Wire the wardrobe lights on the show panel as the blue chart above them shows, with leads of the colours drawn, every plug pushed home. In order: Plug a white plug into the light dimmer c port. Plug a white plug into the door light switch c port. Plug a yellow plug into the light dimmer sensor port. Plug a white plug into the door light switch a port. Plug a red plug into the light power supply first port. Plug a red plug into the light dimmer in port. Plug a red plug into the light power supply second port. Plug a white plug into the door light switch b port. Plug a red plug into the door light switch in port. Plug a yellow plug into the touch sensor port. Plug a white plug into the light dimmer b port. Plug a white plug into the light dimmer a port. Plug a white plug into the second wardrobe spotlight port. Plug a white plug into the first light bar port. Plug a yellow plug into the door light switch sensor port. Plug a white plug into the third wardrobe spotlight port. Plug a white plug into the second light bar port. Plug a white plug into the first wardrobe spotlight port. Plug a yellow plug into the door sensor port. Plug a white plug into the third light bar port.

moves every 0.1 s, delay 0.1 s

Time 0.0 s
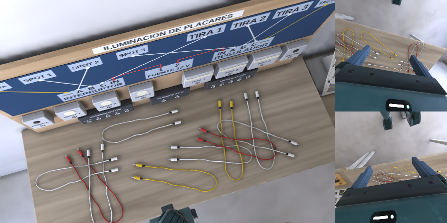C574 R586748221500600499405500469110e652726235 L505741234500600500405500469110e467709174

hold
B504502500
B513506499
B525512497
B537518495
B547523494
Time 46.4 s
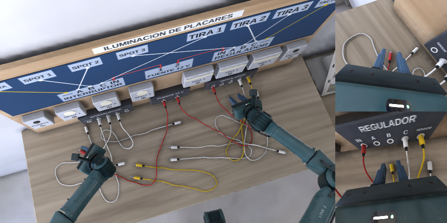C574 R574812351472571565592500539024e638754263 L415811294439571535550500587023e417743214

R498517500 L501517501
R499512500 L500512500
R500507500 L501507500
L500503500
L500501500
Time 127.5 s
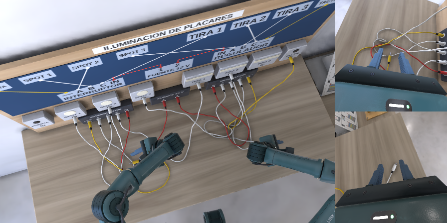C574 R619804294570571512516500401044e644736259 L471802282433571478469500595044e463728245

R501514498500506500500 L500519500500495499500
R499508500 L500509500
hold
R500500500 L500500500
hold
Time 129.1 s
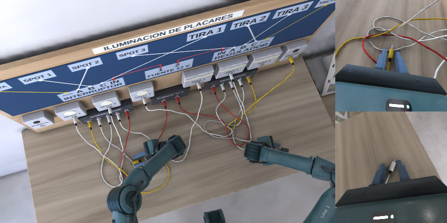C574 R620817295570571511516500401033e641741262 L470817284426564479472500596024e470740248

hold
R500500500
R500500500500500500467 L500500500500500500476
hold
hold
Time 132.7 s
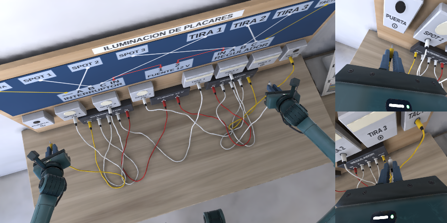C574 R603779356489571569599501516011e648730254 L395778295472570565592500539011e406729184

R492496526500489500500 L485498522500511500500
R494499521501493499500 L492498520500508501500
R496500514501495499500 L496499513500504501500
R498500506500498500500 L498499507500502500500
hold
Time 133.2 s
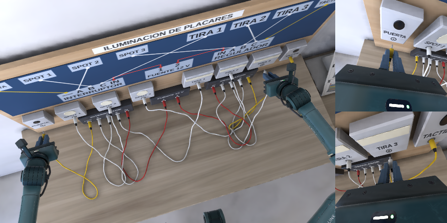C574 R600778365480571568596500528011e642731260 L390777303480570568596500528011e408729191

R500500500500500500500
hold
R500500500
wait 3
R500500502 L500501502499500500500
R499500504 L499502504498500499500
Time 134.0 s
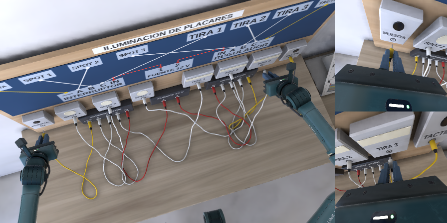C574 R600778366480571568596500528011e641731260 L390777303480571568596500528011e408730192

R498500508500499500500 L498503507497501499500
R498501510 L497502510497501499500
R497501510 L497501511498500500500
R497500510 L497501511
R497499510 L496500512e506497514
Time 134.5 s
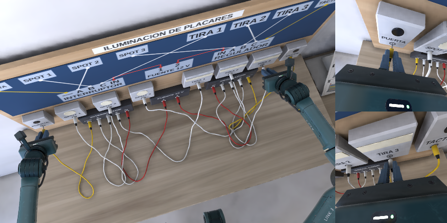C574 R599779370480571568596500528011e637731263 L388778308482574565596500527011e410730198

R496500511 L496500513500500500500
R496500512 L497500513
R496500511 L497500512
R497500507 L498500509
R498499504 L499500505
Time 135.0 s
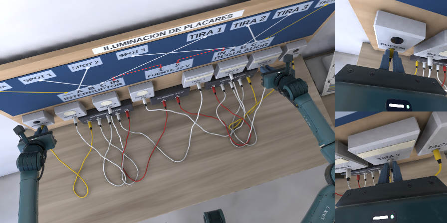C574 R598779372480572567596500528011e634732266 L387778311482575564596500527011e412729203

R499499502 L500500502
R500499500 L501500500
hold
hold
R500499500500500500514 L501500500500501500514
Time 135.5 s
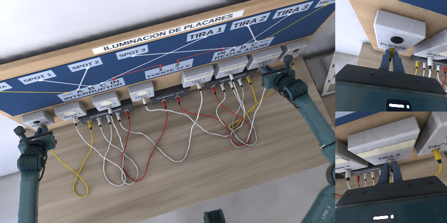C574 R598779372480571567596500528011e635732265 L387779311481574565596500527011e411729202

R500499500500500500513 L501500500500501500513
hold
L500500500
L500500499
R501498496 L501498496
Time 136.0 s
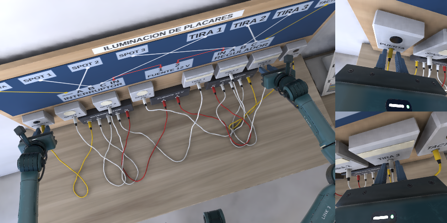C574 R598778372480571567596500528024e635732265 L388778311482574565596500526024e411729202

R502495491 L502495491
R505489484 L504490484
R507487477500500500520 L506486478500499500520
R510487470 L508487471
R511491465 L509491466501500500500
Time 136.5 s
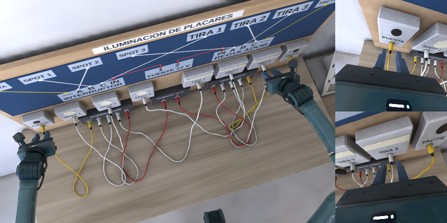C574 R601773363480571568596500528038e644730258 L390773302481574565596501527036e408727191

R512498459e531503467 L510498460
R513504454500500500500 L512504456502500500500
R514508453 L513508456
R513509457500501500500 L512509459502500501500
R510507468 L508507469
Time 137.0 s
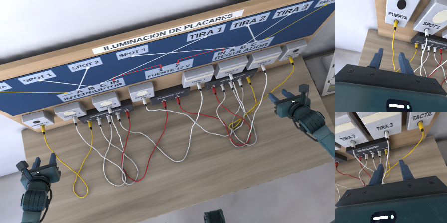C574 R607775340480570568596500528044e659736239 L396775280481571568596500527044e404735168

R507505479 L505506480
R503503490 L503503491
hold
R500500500
R500500500
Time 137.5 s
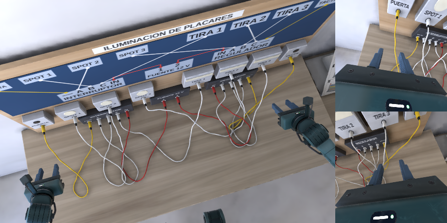C574 R609776334481571568596500527044e662739235 L398776274481571568596500527044e404738162

hold
hold
hold
hold
hold
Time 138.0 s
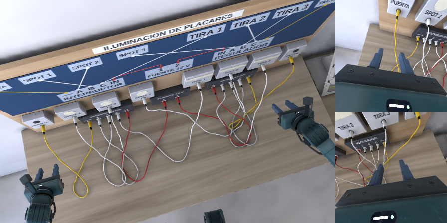C574 R609776334481571568596500527044e662739235 L398776274481571568596500527044e404738162

hold
hold
hold
hold
hold
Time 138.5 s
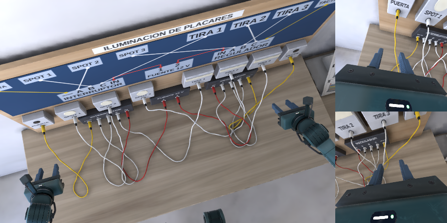C574 R609776334481571568596500527044e662739235 L398776274481571568596500527044e404738162

done
